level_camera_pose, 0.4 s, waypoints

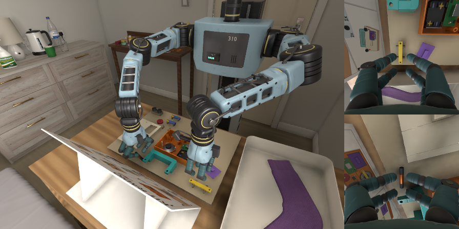R -159 531 472, 0 100 -1, 75 1 67, 15, tips 19 -15 109, 19 16 109, -19 16 109, -19 -16 109. L 69 464 336, 2 100 -1, 53 -1 85, 19, tips 19 18 131, 19 -18 131, -19 -17 131, -19 18 131. Base. Camera 563, -3 59 81, 100 4 0
R460633368500600499575501567015t500500500i500500500m500500500r500500500 L517616334502600499553499585019t500500500i500500500m500500500r500500500 B500500500

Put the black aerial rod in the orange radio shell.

R460633368500600499575501567014 L517616332500600500553500585020i500499500
